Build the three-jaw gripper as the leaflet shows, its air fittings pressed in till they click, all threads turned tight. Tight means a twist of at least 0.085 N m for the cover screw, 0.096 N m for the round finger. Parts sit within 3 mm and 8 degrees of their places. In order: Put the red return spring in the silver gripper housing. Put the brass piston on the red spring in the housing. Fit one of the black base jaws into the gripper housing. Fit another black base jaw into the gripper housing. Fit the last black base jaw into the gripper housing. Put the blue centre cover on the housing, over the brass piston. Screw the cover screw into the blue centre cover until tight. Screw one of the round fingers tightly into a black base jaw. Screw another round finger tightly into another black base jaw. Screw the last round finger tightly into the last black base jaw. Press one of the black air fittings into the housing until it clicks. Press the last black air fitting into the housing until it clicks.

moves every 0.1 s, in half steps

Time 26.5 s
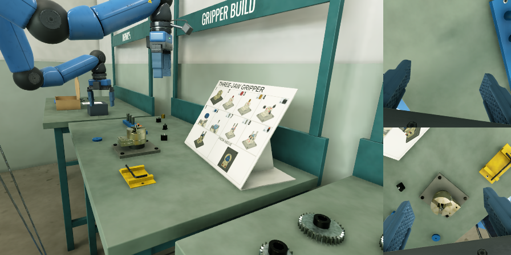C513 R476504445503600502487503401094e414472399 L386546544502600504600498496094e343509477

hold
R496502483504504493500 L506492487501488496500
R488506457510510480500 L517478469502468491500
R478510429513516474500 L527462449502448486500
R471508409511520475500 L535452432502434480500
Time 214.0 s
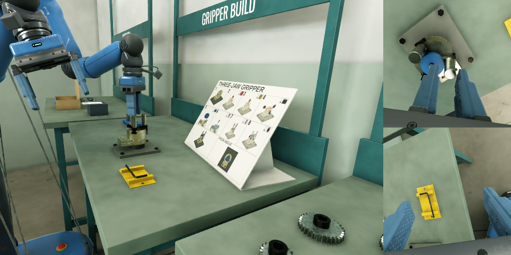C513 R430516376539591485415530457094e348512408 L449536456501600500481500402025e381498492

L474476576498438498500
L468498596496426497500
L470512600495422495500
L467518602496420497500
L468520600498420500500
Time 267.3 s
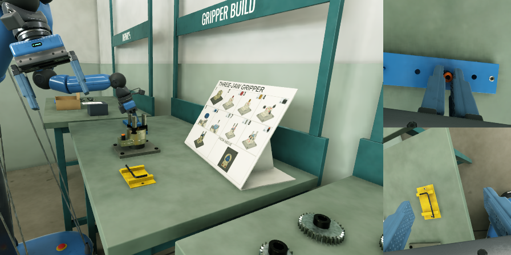C513 R430516377539591485415530457094e348512408 L434565529533593517546500411013e335512516

L502440451
L500452420500498500500
L501458404
L504460401500498500500
L504462401500496500500
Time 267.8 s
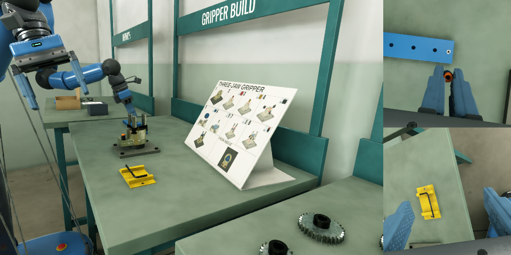C513 R430516376539591485415530457094e348512408 L434551508533592518547500412013e339512516

L501462402
L501464402498498502500
L502462400498498502500
L502462400
L501464402500496500500
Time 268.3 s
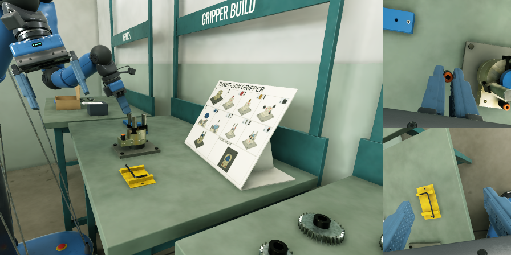C513 R430516377539591485415530457094e348512408 L435541481533593519549500413013e350511509

L501476402
L502494409500498502500
L502536431
L501574453498498500500
L499580473
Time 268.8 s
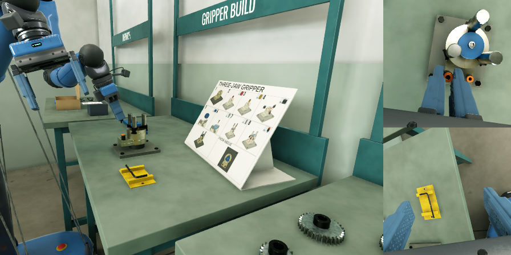C513 R430516376539591485415530457094e348512408 L435546460532593520552501414013e358508499

L499564485
L499538494
hold
hold
hold
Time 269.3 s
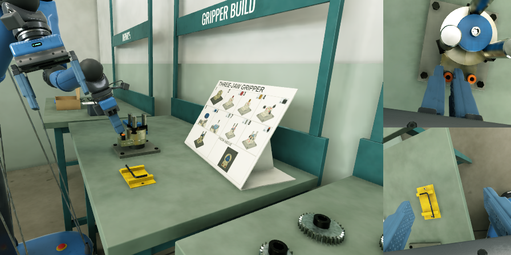C513 R430516376539591485415530457094e348512408 L435555457532593519552500414013e357508499

L500502500
L500506502
L500508500
L500510500
L500510500
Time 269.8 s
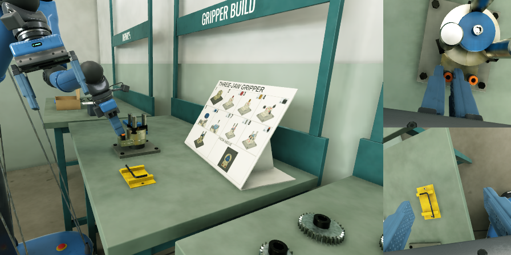C513 R430516377539591485415530457094e348512408 L435557457532593519552500414013e357508499

L500510500
L500508500
L500508500
L500508502
L500500500
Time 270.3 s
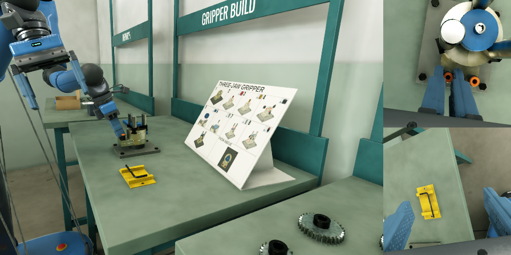C513 R430516377539591485415530457094e348512408 L435558457533593519552500414013e357508499

hold
hold
hold
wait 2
L500504502
L500508502
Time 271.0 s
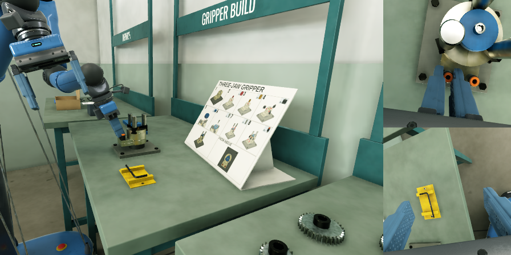C513 R430516376539591485415530457094e348512408 L436558457532593519552500414013e357508499

L502512502
L502514502
L502518502
L502520502
L504520503
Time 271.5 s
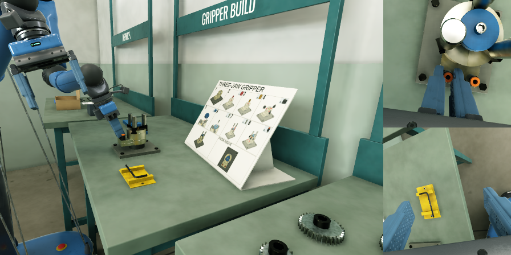C513 R429516377539591485415530456094e348512408 L436558458533592520552500415013e357508499

L504522503
hold
hold
hold
L502514502
L500508502
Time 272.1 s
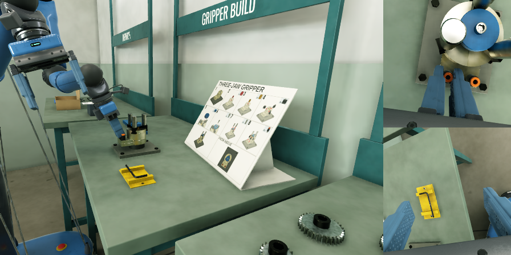C513 R430516377539591485415530457094e348512408 L436558458533592520552500414013e357508499

L500504500
L498498500
L498494500
L498492500
hold
hold
